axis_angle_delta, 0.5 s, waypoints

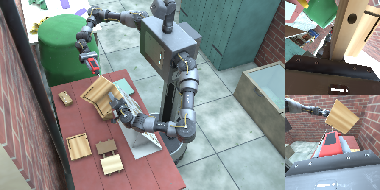R 486 -130 386, 1 100 -7, 99 0 17, 42. L 487 127 380, -1 -100 -7, 57 -6 82, 15. Base. Camera 885 1091 1576, -35 -56 -75, -87 50 4

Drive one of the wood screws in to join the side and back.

right position: -0.6 0.3 0.6; rotation: 0.97 -0.17 0.18 4.1; gripper: 3.2
left position: -0.4 0.4 1.1; rotation: -1.00 0.01 0.08 4.2; gripper: 0.0
base: 0.0 0.0 0.0
